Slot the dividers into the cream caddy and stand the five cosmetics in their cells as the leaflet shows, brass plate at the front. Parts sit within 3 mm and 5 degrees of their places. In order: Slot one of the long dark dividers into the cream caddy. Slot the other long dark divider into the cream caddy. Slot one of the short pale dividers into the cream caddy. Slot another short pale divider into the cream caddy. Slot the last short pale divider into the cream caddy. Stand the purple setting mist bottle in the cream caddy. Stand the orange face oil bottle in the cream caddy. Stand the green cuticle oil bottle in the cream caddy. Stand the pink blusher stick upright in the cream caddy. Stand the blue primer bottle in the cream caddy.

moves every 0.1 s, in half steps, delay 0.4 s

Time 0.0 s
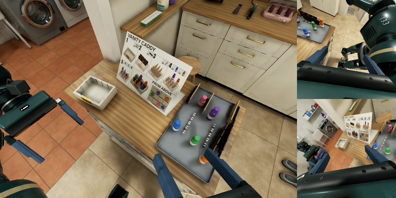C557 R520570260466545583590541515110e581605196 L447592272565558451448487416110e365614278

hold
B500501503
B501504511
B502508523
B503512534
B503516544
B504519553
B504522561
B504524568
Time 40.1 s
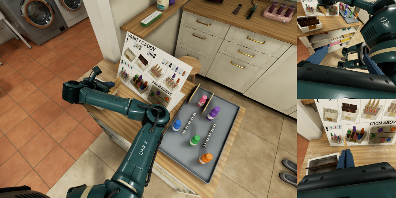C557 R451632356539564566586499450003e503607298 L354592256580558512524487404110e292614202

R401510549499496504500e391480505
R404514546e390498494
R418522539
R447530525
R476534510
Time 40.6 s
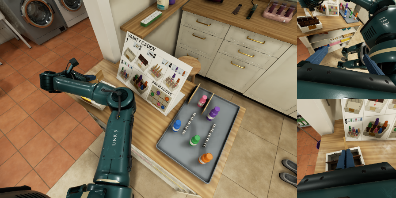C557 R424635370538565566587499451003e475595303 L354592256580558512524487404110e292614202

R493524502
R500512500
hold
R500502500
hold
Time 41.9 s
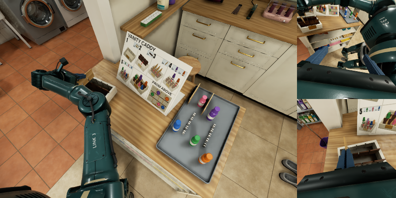C557 R415641374536566566588500452003e459598301 L354592256581558512524487404110e292614202

R500522500
R500518500
R498512499
R500506500
R502504501
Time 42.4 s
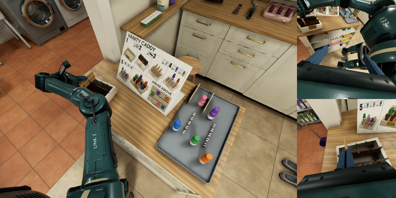C557 R415646374536566566588500452003e459601300 L354592256581558512524487404110e292614202

R501504502
R499504502502500499500
R499508498505498497500
R497516495507498496500e494498500
R499522498507500498500e490500499
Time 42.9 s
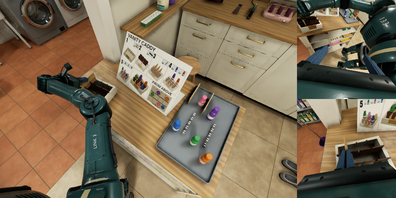C557 R415649375536566566588500452003e459602300 L354592256580558512524487404110e292614202

R499532498
R499542498
R500534500
R500520500
hold
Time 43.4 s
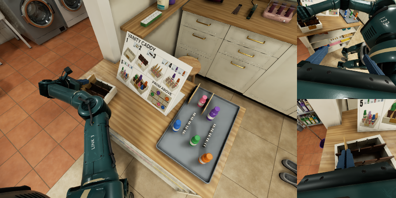C557 R415655374537562569588501452003e457603299 L354592256580558512524487404110e292614202

R500502500
hold
hold
R500502500498500499514
hold
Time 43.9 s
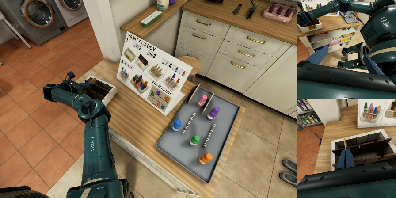C557 R415659374537562569588501452003e456606299 L354592256580558512524487404110e292614202

R500502500500500500500
hold
R500486500
R500462500
R512440495
R533428486
R558440477500502500500
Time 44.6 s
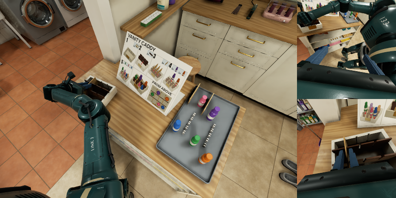C557 R415659374537562569588500452017e456605299 L354592256581558512524487404110e292614202

R582470467
R596492461498504499500
R601498458
R601500458500504500500
R601500458
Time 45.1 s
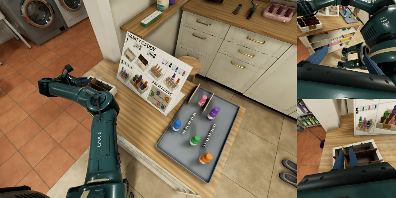C557 R423644370537562569588501452017e474597303 L354592256581558512524487404110e293614202

R601500458499504498500
R601500458499504498500e594486470
R601500460498504499500
R602500462
R603500465500504500500
